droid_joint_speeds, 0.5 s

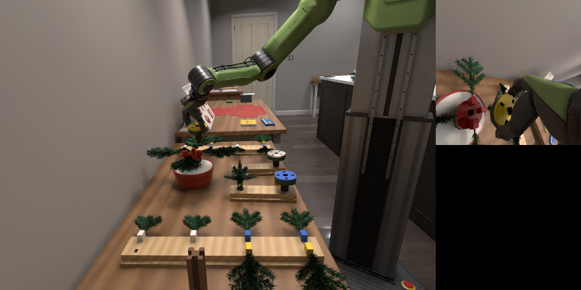R joints 8 42 78 -106 83, 343 -561 940, -32 0 -95, -21 -97 7, 63, tips 15 5 125, 23 83 125, 7 83 125, -10 42 56. Torso joints 854. Base. Camera 985 59 1170, -73 -60 -32, -62 79 -5

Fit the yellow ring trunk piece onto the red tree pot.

[0.17, -0.05, -0.17, 0.09, -0.03, 0.50, 0.000, 0.000, 0.000, 0.000, 0.000, 0.000, 0.000, 0.000, 0.000, 0.000, 0.000, 0.000, 0.000, 0.000, 0.000, 0.000]
